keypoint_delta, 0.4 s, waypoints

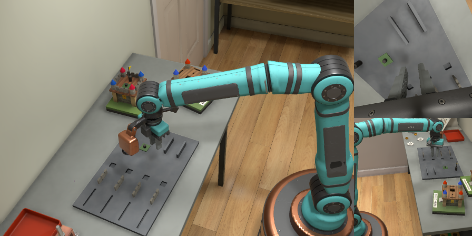R -125 1108 970, 0 100 0, 69 0 -72, 21. Camera 1214, -3 71 70, 100 4 0

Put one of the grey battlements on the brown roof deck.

R433547364490501486508501513
